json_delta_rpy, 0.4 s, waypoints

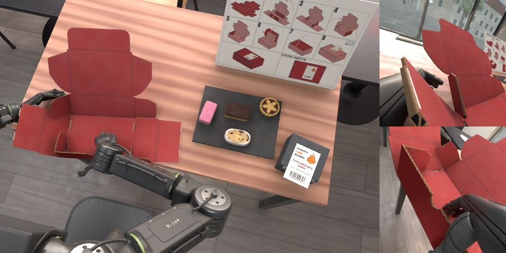R 346 -45 823, -17 -1 -98, 80 58 -14, 81, tips 13 -7 103, 18 88 105, 3 89 105, -10 90 103, -24 87 86. L 455 152 827, 3 -88 -47, -100 0 -6, 81, tips 12 11 103, 18 -86 105, 3 -89 105, -10 -90 102, -23 -88 86. Base. Camera 194 -362 1812, 29 8 -95, 23 -97 -1

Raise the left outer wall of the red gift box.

{"right": {"position": {"x": -2.1, "y": -1.5, "z": -7.1}, "rotation": {"roll": -0.9, "pitch": 1.6, "yaw": -0.1}, "thumb": {"thumb_x": -0.1, "thumb_y": 1.5, "thumb_z": 0.9}, "index": {"index_x": 0.0, "index_y": 0.7, "index_z": -0.4}, "middle": {"middle_x": -0.2, "middle_y": -3.3, "middle_z": 2.0}, "ring": {"ring_x": 0.1, "ring_y": 0.1, "ring_z": 0.0}, "little": {"little_x": -0.2, "little_y": 1.1, "little_z": -0.2}}, "left": {"position": {"x": -0.8, "y": 0.7, "z": 0.2}, "rotation": {"roll": 0.4, "pitch": 0.1, "yaw": -1.2}, "thumb": {"thumb_x": 0.8, "thumb_y": 0.2, "thumb_z": 0.3}, "index": {"index_x": 0.2, "index_y": -3.3, "index_z": -1.4}, "middle": {"middle_x": 0.0, "middle_y": -0.1, "middle_z": 0.0}, "ring": {"ring_x": -0.1, "ring_y": -0.1, "ring_z": 0.0}, "little": {"little_x": -0.3, "little_y": 0.1, "little_z": 0.1}}, "base": {"forward": 0.0, "left": 0.1, "turn_left": 0.0}}
